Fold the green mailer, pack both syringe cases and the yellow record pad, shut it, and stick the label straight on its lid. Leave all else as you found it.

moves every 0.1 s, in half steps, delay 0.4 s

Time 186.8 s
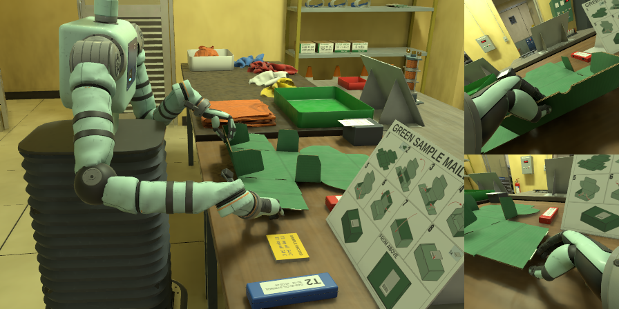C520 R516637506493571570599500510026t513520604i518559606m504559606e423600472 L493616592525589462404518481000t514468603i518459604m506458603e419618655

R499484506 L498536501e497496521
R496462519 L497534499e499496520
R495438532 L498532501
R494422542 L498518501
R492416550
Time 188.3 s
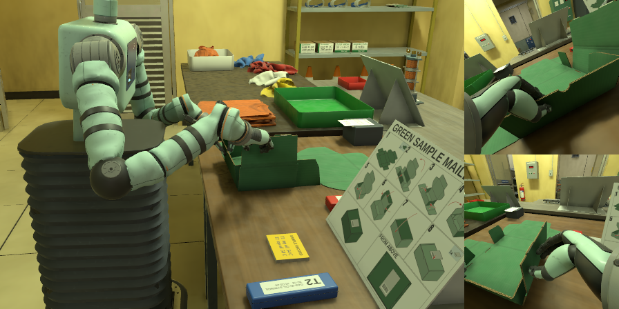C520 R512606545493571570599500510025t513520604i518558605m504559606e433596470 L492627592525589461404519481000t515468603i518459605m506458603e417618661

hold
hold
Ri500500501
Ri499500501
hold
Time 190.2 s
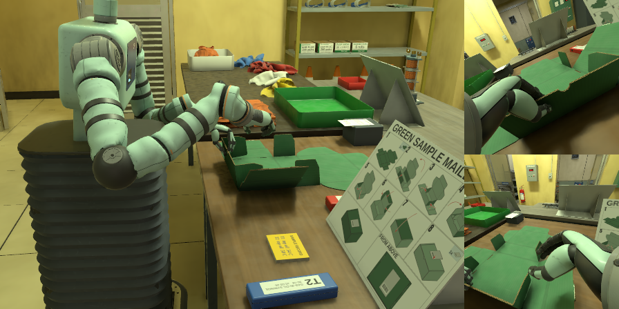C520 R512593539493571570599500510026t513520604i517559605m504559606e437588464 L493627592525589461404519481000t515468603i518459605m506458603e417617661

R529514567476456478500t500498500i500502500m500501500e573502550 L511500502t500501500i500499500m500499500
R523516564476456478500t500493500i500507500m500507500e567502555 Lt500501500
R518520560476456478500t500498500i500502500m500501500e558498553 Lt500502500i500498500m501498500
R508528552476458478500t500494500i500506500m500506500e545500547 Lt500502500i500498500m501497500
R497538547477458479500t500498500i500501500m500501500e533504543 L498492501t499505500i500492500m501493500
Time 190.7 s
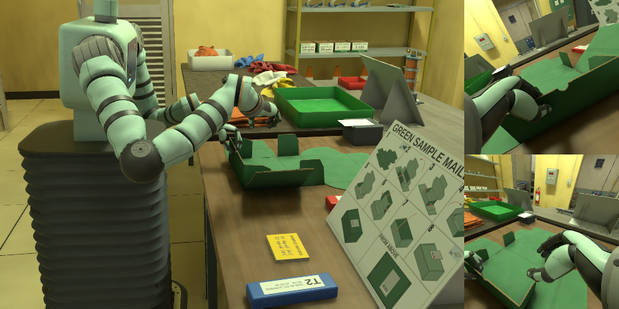C520 R516591549487578561596494529034t513516604i518563605m504563606e451586471 L498627592525589461404518481000t515467603i518458605m506458604e421617661

R493540545477456479500t500493500i500507500m500507500e530506542 L498462501t498513501i500485500m500487501
R492540543476456478500t500498500i500502500m500502500e528504544 L499432503t498513501i501485500m499488501e522500483
R491542542476458478500t500493500i500507500m500507500e527504545 L505430504503506498500t498509501i500489500m498490501
R491544542477460479500t500498500i500502500m500502500e522506545 L513440508508514495500t499503501m498494501
R490562540481468486500t500493500i500507500m500507500e508518545 L525464520518528491500t500499500i499498500m498497500
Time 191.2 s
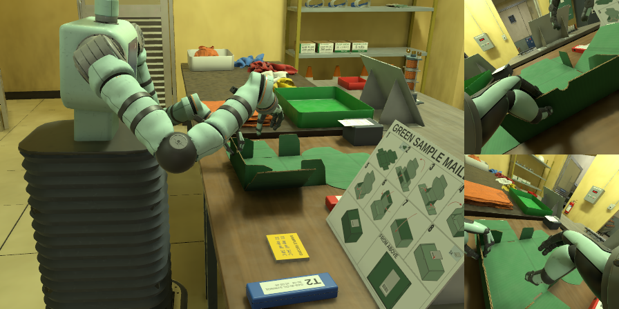C520 R521600566484593532569488571048t513509604i518570606m504570606e466587484 L499627592525589462404518481005t515472603i518454605m507454604e422617660

R489582538488476489500t500490500i500510500m500510500 L536484529524540489500t500499500
R488590536491482489500 L541490533526544488500t500499500m499499500
R487586532492486491500m500506499 L541490533527544487500
R490564518 L540492532527544487500
R495544503499498498500 L540492532526546488500
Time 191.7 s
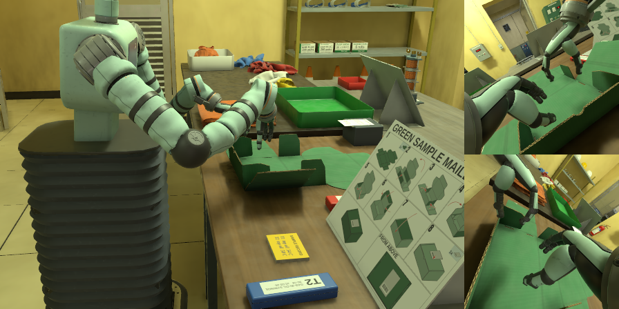C520 R520613575494600508537495593059t512504605i518575606m504575606e472590496 L502612594524590464403522490031t513484604i518439605m505440605e431614662

R497534499 L540490532528546489500
R499530498 L540492532527544487500
R499518498 L541494530526544488500
L545498528524542489500
L550504522522538490500
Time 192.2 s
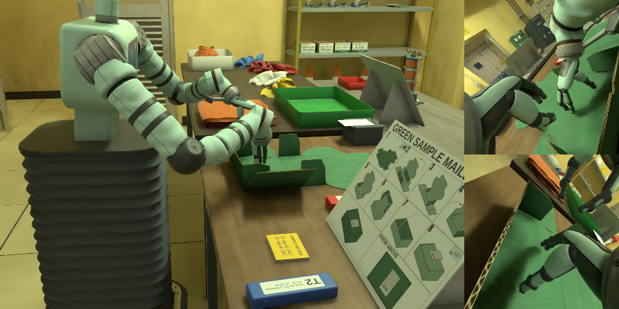C520 R518636583500600500524500597079t512494605i518585605m504585605e468597504 L514610604523595480414530541031t513482604i518439605m504439605e446597683

Rt501500500m500500502 L556508516522536490500
L555510512521536489500
L555510512521534489500
Ri500500499m499501502 L555510512522534490500
L554510513522536490500
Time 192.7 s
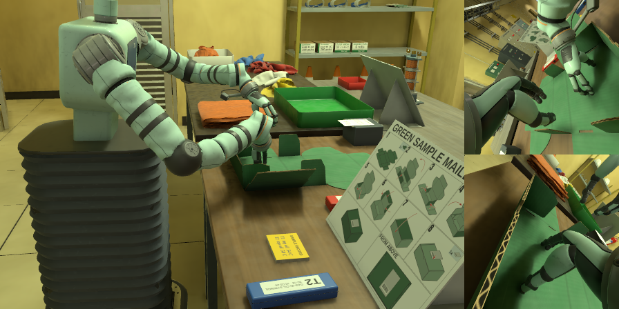C520 R518639583501600501524499597079t512493604i518585605m504585604e467598505 L527610612529595494442523578031t513482604i518439605m504439605e456579691

L554512513521536489500
L551510512520532490500
Rm499502501 L530504506513520494500
L508500502
Ri500504498
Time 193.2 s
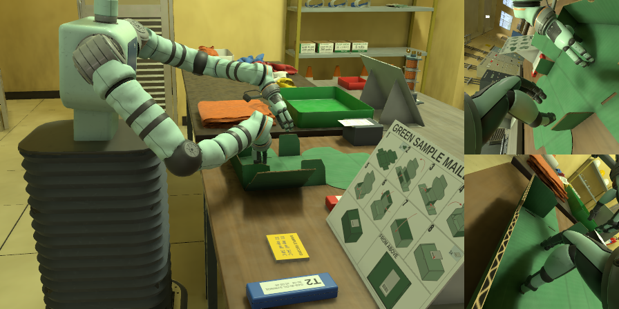C520 R518639583501600502524498597078t512493604i518584606m504585605e466598505 L542614616536593501470510595031t513482604i518439605m504439605e467571684

Ri500504498
Ri501505497
Ri501505497
Ri501505497 L502498499
Rt501501500i500502499m499503501 L503500498
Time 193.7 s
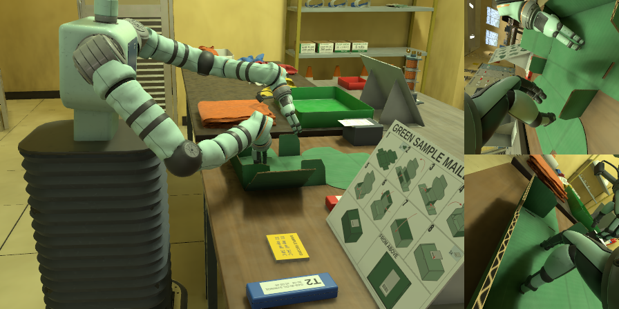C520 R518639583501600502524498597078t512493604i517583606m504585605e466599505 L550616618542591504490500599031t513482604i518439605m504439605e471570679

hold
hold
Ri500502499
hold
Ri500503498 L495502508500496500500t500498500m500501500
Ri500504498 L488512522500488500500t500493499i500504500m500502500
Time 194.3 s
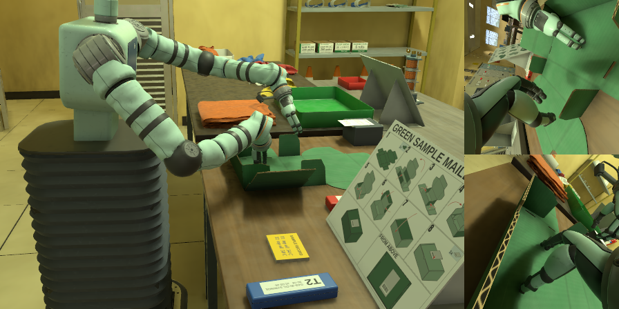C520 R518639583501600502524498597078t513493604i518583606m504585605e466598505 L551616617542591504490500599031t513482604i518439605m504439605e471570678

Ri500504498 L488524525500488500500t500496500m500504500
Ri500505497 L493538514500494500500t500490498i500506499m500504499
Ri500505497 L497544502t500500501i500501500m500502500
Rt502501500i500505496 L500546500t500499500i500501500
Rt502502500i500502499 L500534500t501489497i500508498m500505499
Lt500500501i500500501m500502500
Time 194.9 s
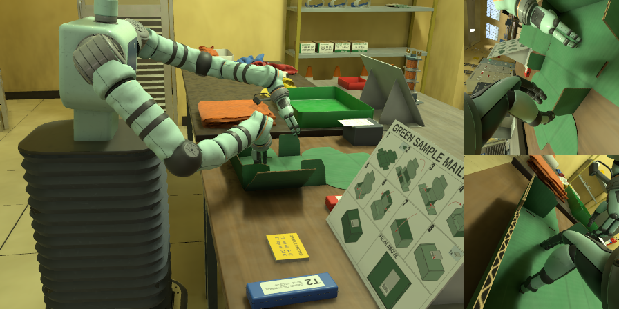C520 R518639583501600502524498597078t513493604i518583606m504585605e466598505 L549619621542590507483500599024t513478604i518442605m504441605e469572681

Ri500499501m498503501 L499500498t500495499i500502500m500502500
Rt501503501 Lt501487495i499508497m500505498
Rt501504500 L500498500t500499500i500503500m500504500
Rt501504501 Lt499501502i500501501
Lt499510503i501493502m500502501
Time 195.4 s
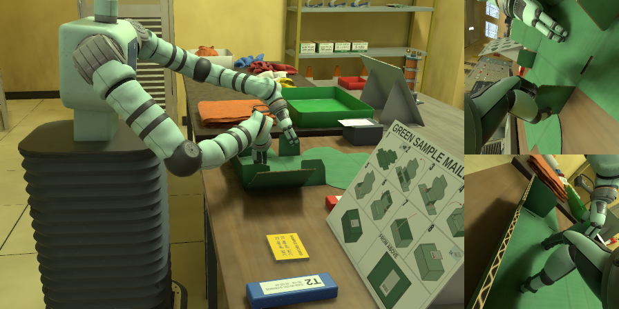C520 R518639583501600502524498597079t513493604i517586604m504585605e466598505 L549629622542591507483500598012t513471603i518447604m504445605e467577679

Li500495501m500503501
Lm500504500
Lm500504500
Lm500505500
Lm500504500
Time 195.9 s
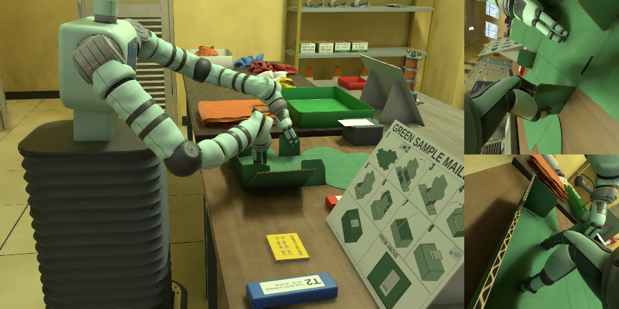C520 R518639583501600502524498597078t513494604i517585605m503585605e466598505 L549629621542590507483500598008t513470604i518449605m504449605e467577679

Lt500498500i500501500m500501500
Lt502484495i500510497m500503498
Lt500498500i500502500m500502500
Lt500497501i500504501
Lt499505501i500501501m500499500
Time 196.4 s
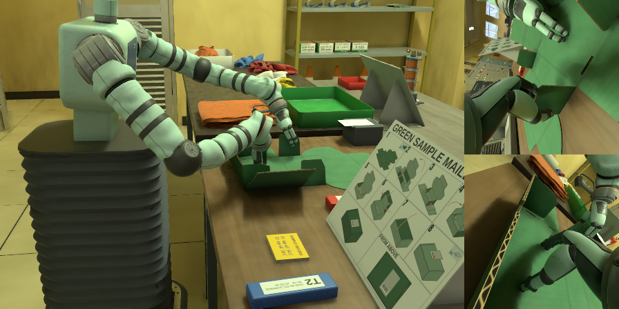C520 R518639583501600502524498597078t513495604i517585605m503585605e466598505 L549629621542590507483500598012t513475604i518445605m504456605e467577679

Li500504500
Lt500502500i500506500
Li500505500
Rt500503500 Li500506500
Lt501486496i499508496m500504498
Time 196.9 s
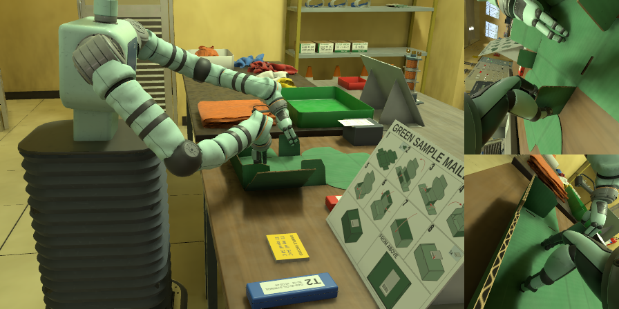C520 R518639583501600502524498597078t513495604i517585605m503585605e466598505 L549629621542590507483500598005t513471605i518450606m504457605e467577679

R500512500 Lt500497500i500502500m500502501
R501516502497496502500 Lt500497499i500501499m500499500
R502518503497492502500 Lt502486495i499512495m500503498
R503522505495492503500 L501500502t504473486i498520489m500508495
R503522505495494503500 Lt505467481i498524486m501510494
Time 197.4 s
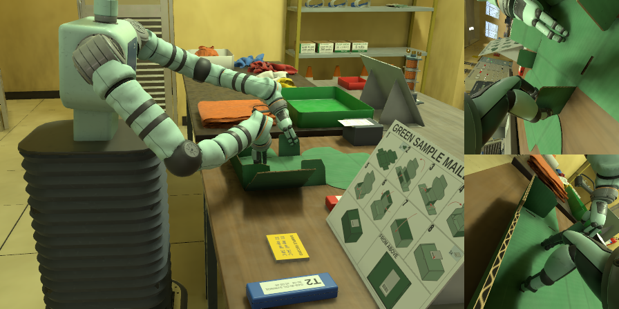C520 R518639583501600502524498597077t513495604i517585605m503585605e466598505 L549629621542590507483500598004t513473605i518457606m504455605e467577679

Rt497504501m500505501 L501500502
Rt496504500m500507501 L494496499i498524486
R500522500t495504500 L483486496t504469482m498509495
Rm500509501 L473480496
Rt494505500 L468482495499500503500
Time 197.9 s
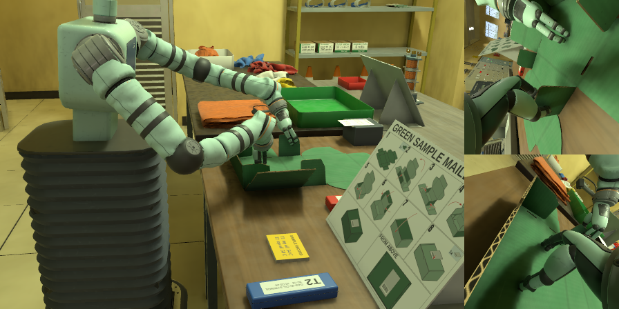C520 R518639583501600502518498598077t516494604i517585605m503583605e468597506 L549629621542590507483500598000t513468603i517458605m504458604e467577679

Rt493505500m500510501 L465484494
R500522500496498501500 L462488493501500504500
Rt493504500 L461492492499500506500
Rt492504500m498509501 L461496492499500506500
L462502493
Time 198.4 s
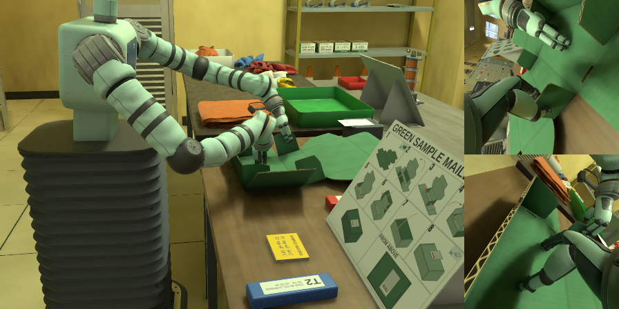C520 R519639584501600502518498598077t516494604i517585605m503582605e468597506 L545626620542590507482500598000t513468603i517459605m505458603e466575682

Rt492504500m498510501 L462508493499500506500
Rt492504500 L462514493t508469482m499508496
Rt492504500 L465520494499502506500
L471522495
Rm499511500 L479520497
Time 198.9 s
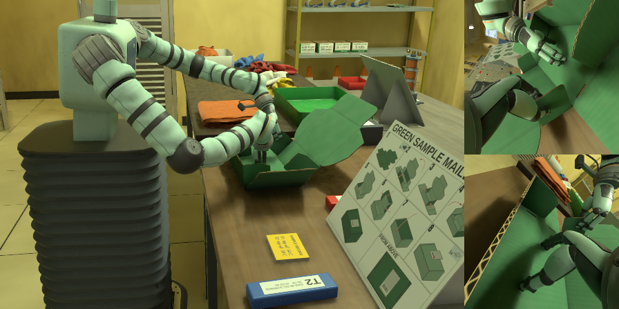C520 R518639584501600502518498598077t514495604i517585605m504584605e468597506 L535624619540591507482500598000t511468603i517459605m505458603e462575687

Rm499511500 L487516499
hold
hold
hold
Rm499512499 L498512494501486504500i497525485m500507497
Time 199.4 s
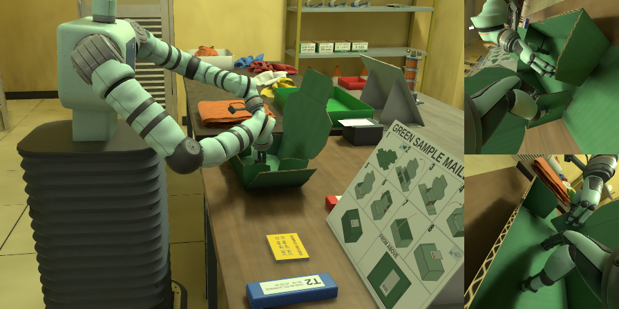C520 R518639584501600502518498598076t512496604i517585605m503584606e468598506 L526626617539592507482501598000t511468603i517458605m504458603e459577690

Rt495503500 L498516487501470504500
L502514482501458502500
L511508481501450502500
L516506480498446501500e500550452
Rt496503500 L517506482498446501500
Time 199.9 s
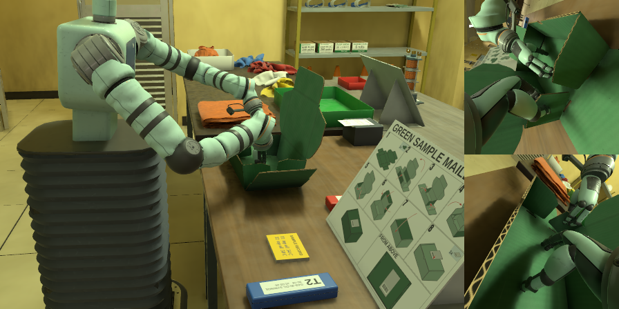C520 R518639584501600502518498598076t512496604i517585605m503584606e468598506 L525627616538592508478500598000t512468603i518458605m504458603e458578689

L516508485500450500500
L514508489500460500500
Rt496503500m500509500 L508508495498476501500
R503520501m500508500 L504510499
R503506501m500507500
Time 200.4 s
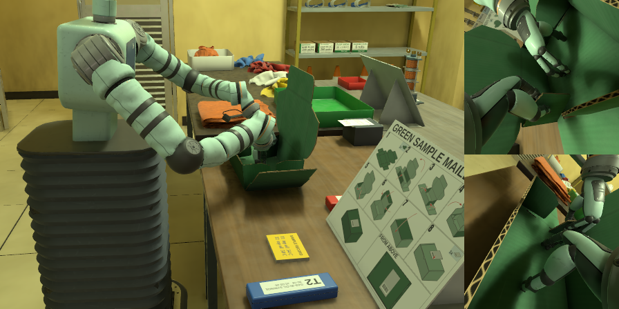C520 R518639584501600501518498598077t512496604i517585605m503587605e468598506 L528628611530592524437500578000t512467603i518458605m503458603e459589679

R501484502t498506502i500497500m500502501 L501510502
R501442502t502503501i500495500m500495500
R499406496499502503500t504504500m500486500
R502406477504510507500t503501500i500496500e518468472 Lt507470483i497526484
R509420456511522514500t501501500i500496500m500496500
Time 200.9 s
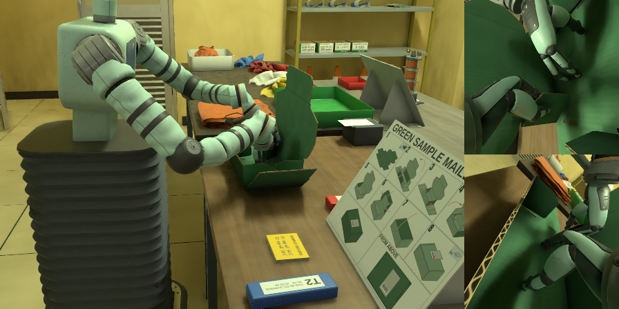C520 R518639583501600501518499598077t510497604i517585605m504589605e468597506 L529629610525592529423500564000t512467603i518458605m503458603e459592672

R515438435518534520500t500499500i501500500
R520448420521540522500t501514500i500492501m500496500
R520452413522542524500t500500499i500499500m500498500
R520456413522544524500t500506500i500494500m500497500
R516460415522544524500t500494499i500502499
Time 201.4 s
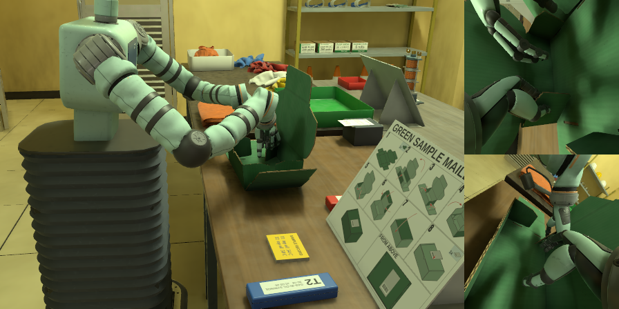C520 R520619579496600505526497596064t513502605i517578605m504579605e472590499 L530629610525592529423501564000t513467603i518458605m503458604e459593672

R514466415521542522500t500496500e459492448
R505484416519538521500e452500455
R499500417518534520500
R497506418516534518500
R494506418516534518500
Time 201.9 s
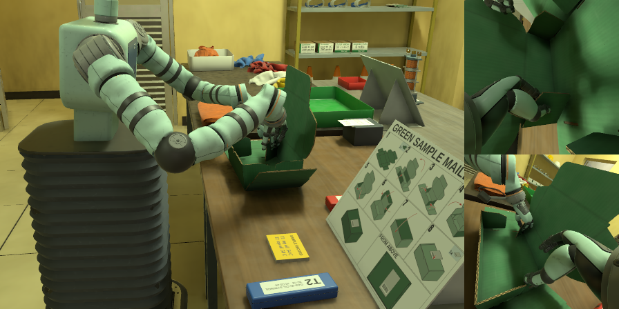C520 R524607559483595527560488579056t513507605i518574606m504577605e464586481 L530629609525592529423501564000t513467603i518458605m503458603e459593672

R494506418518534517500
R495506420516534518500
R494506421518534520500
R495506427516532518500 Li497527483
R498504456509520511500e476502492
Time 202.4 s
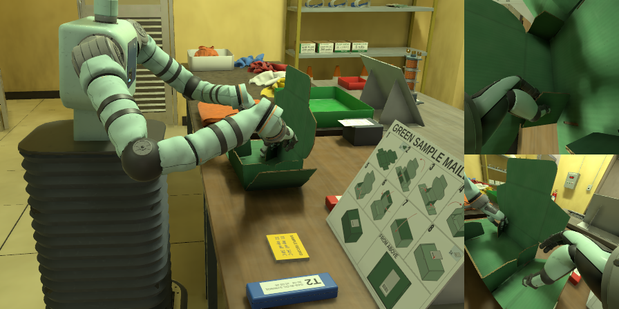C520 R525605533480582553588491547061t513502605i518576605m504577605e448585468 L530629609525592529423501564000t513467603i518458605m503458603e459592672

hold
R499498503
hold
R497504499
R493536490
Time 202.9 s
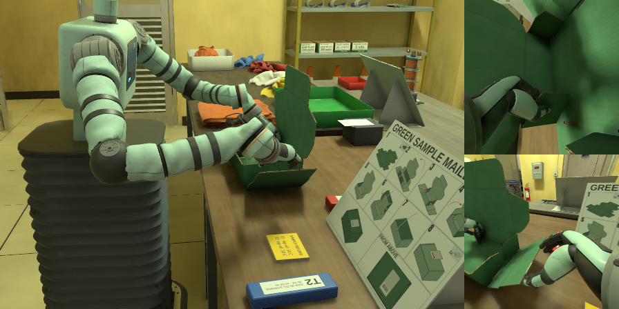C520 R524606514486571569598500520061t513502605i518576605m504576605e436584462 L530629609525592529423501564000t513467603i518458605m503458603e459592672

R489564483
R483562496
R479548516
R479526533496494498500
R482504543495484492500
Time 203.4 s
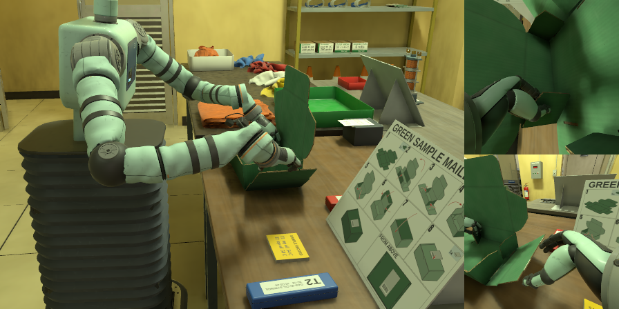C520 R523610513486571570598500519061t513502605i518576605m504576605e435586462 L530629609525592529423501564000t513467603i518458605m503458603e459592672

R496490534490470485500
R509482521484456479500
R513480513482450476500 Lt506470483i497527482
R513478513484450475500
R514474517485450477500
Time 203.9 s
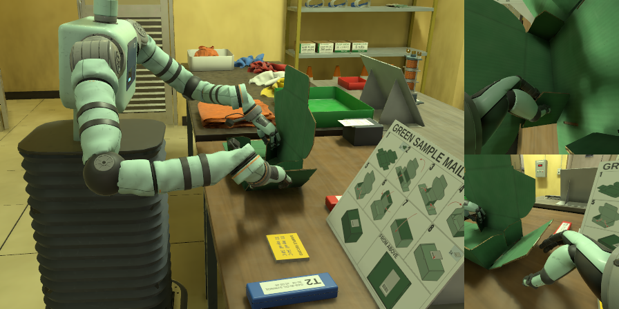C520 R519621516485572568597499523061t513502605i518576605m504576605e432592466 L530629609525592529423501564000t513467603i518458605m503458603e459592672

R513470523483450478500
R512468530482450476500
R515468533484450475500
R514468536484450475500
R512470540482450476500e558484534
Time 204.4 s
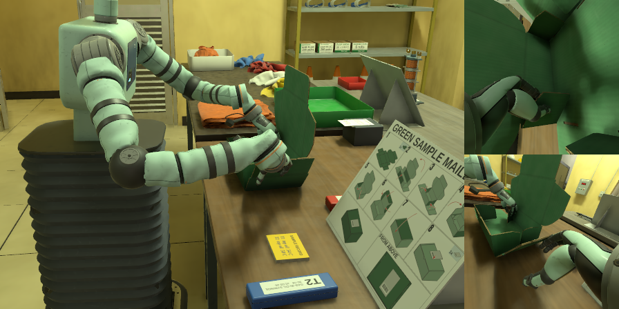C520 R521617521477584548577486562061t513502605i518576605m504576605e445589469 L530629609525592529423500564000t513467603i518458605m503458603e459592672

R512474545483450478500
R513476546485450477500
R513478549484450475500
R511482550485454477500
R504490550489468483500
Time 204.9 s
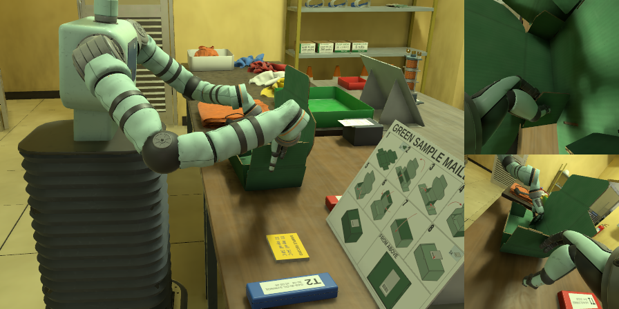C520 R525609529482596520529486595061t513502605i518576605m504576606e461583476 L530629609525592529423500564000t513467603i518458605m503458603e459593672

R498498552493482490500
R494506549m500501499
R492512546500498500500 Lt505471484i497528482
R490518543
R490526540
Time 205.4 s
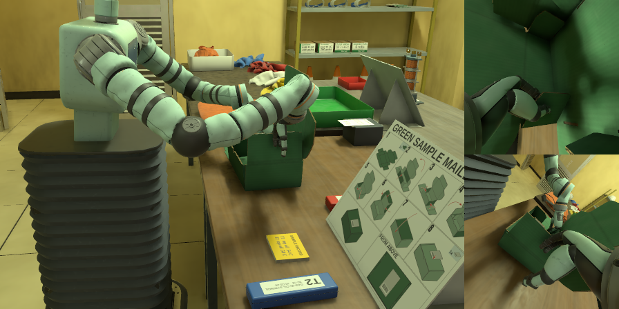C520 R529605541497600502487497599061t513502605i518576605m503576606e474578486 L530629609525592529423501564000t513467603i518458605m503458603e459593672

R492534536m500504500
R494540528m500501501
R495542518i500503500
R497542509i500504500e489526519
R499530506i500502500
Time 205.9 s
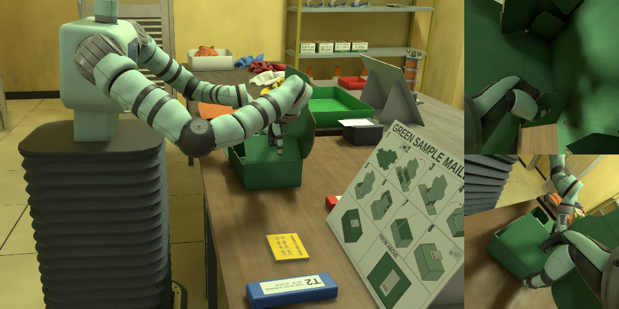C520 R527610554500600500481500598060t513502605i517574605m503576605e476582493 L530629609525592529423501564000t512468603i517459605m503459603e459593672

R499516503i501500500m500502500
Ri500499500
hold
Rm500502501
hold
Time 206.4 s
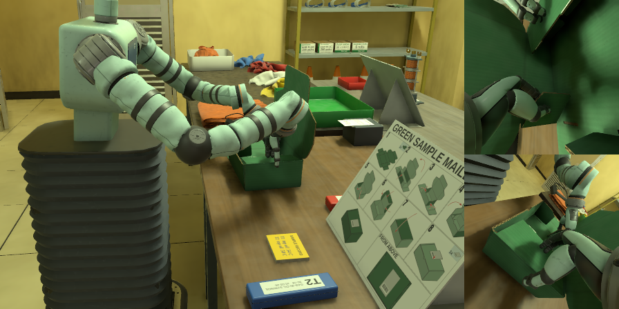C520 R526620558499600501481499598061t513502605i518577605m503575605e473588498 L530629609525592529423501564000t512468603i517459605m503458603e459593672

R500500500t500502500i500497500m500498501
R499508498t500504500i500496500m500498500
R497514499t501514500i500491500m500494499
R497518499t501526497i500483499m500489499
R497520499t502529495i500480498m500487499
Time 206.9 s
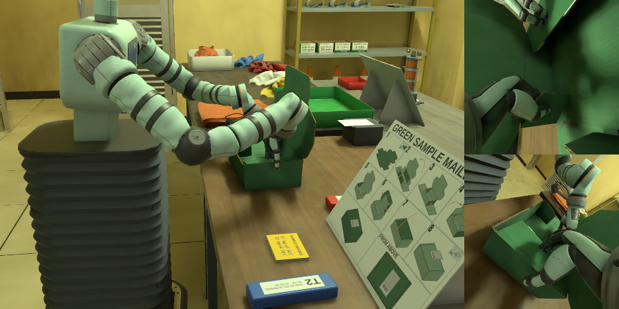C520 R526621559500600501481499598062t513502605i518577605m503578606e473588498 L529629609525592529423501564000t512468603i517459605m503458603e459593672

R497518499i500482498m500489499
R497518502t501514497i500488498m500492499
R498520504t501506499i500497499m500498500
R498520504t501503500i500501500
R498520501t500501500
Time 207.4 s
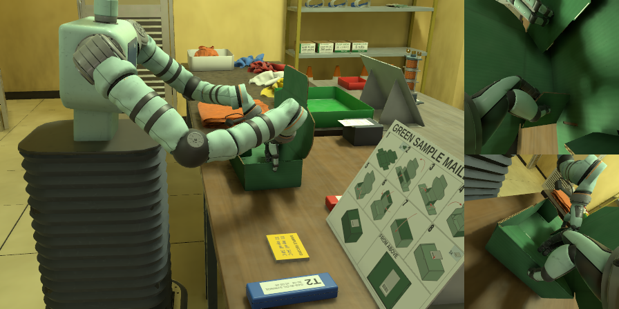C520 R526625558500600501481499598034t513518604i518563605m503566604e472590498 L529629609525592529423501564000t512468603i517459605m503459603e459593672

R499520498t500498500i500503501m500499501
R499518498t500507499i500496500
R499514496t501517496i500489498m500496499
R502506489506500501500t503529491i499481495m500492498 Li497528481m501506497
R504498488513502501500t504533487i499479493m500490497
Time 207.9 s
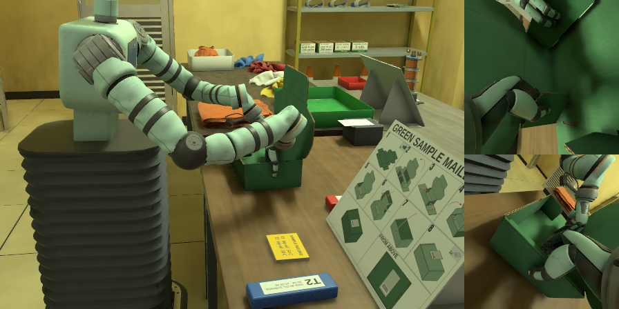C520 R526630558500600501481499598031t513517604i518561605m503562604e471592499 L529629609525592529423501564000t512468603i517459605m503459603e459593672

R506494487516502502500t503528488i499480493
R506492487516500502500t503528487i500477491m501489497
R502490489517500504500i500475490m501487496
R501492490517500504500i499475490m501487496
R501492490517500504500t503523489i497477490m500489496
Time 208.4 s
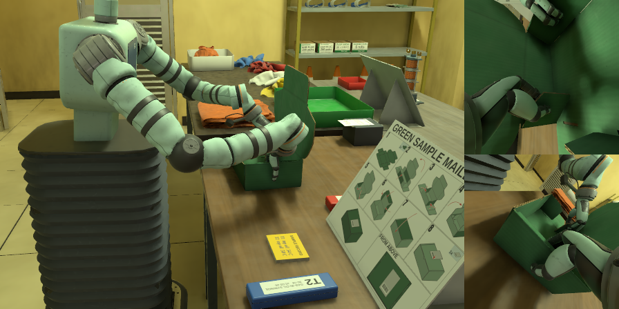C520 R526632556499600507482493598017t513527603i517557604m503558604e469593499 L530629609525592529423501564000t512468603i517459605m503459603e459593672

R500494493517500504500
R501494494t503521490i498479490m500491497
hold
R498494497502500499500
hold
